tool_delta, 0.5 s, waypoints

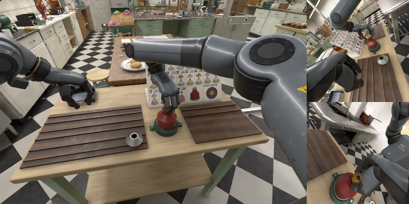R 60 359 416, 1 100 -1, 53 -1 -85, 30, tips 17 25 123, 26 70 125, 6 73 125, -14 65 121. L -242 296 353, 0 100 0, -75 0 -67, 19, tips 17 -29 124, 25 -65 125, 6 -64 124, -13 -40 67. Base. Head 3 40. Camera 493, 0 64 77, 100 0 0

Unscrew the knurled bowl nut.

R501501500500500542512t501491500i501508500m500508500r499510500 L500501500500500500501t500500500i500500499m500500500r500500500 B500500499 E499500
